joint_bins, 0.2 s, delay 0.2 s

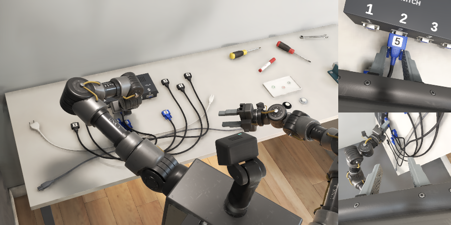R joints 112 -4 -127 83 21 29 -161, 473 226 187, -30 86 -41, 12 -40 -91, 50. L joints -4 104 -11 118 -68 -26 -6, 380 657 28, 27 44 -86, 84 -55 -1, 29. Torso joints 642. Camera -589 -78 1404, 59 30 -75, 54 -83 9

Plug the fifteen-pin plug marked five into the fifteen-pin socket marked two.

128 128 128 128 128 128 128 115 127 128 129 128 128 128 128 99 128
